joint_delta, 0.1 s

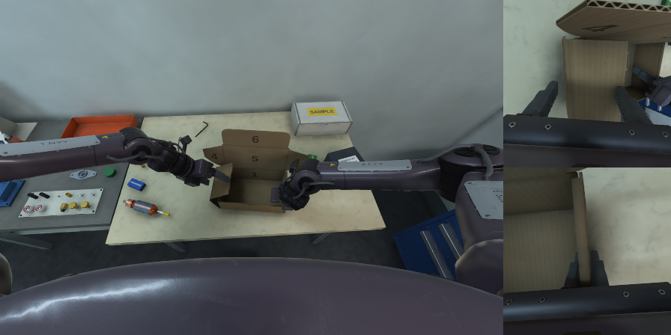R joints 65 36 -109 103 -48 -47 -30, 428 -119 801, 37 -3 -93, -8 -100 0, 9. L joints 80 55 -113 104 -32 6 -52, 451 124 887, 10 -55 -83, -15 -83 53, 82. Torso joints 806. Base. Head 0 58. Camera 122 2 1502, 53 0 -85, 0 -100 0

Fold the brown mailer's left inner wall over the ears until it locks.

R496500484495532489481497 L443483506475574531478500 B500500500 E499500
